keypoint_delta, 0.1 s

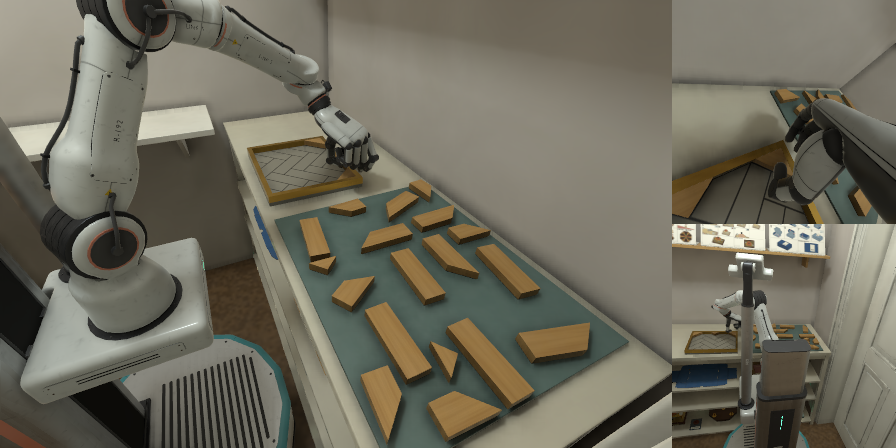R 42 439 833, 3 100 2, 89 -1 -46, 26, tips 23 33 154, 23 100 156, 9 62 105, -14 57 93, -31 56 84. Base. Camera 1326, 0 61 79, 100 0 0

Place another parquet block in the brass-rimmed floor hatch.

R504492476504500499492500497t500500500i500500500m500500500r500501501l501499501 B500500500
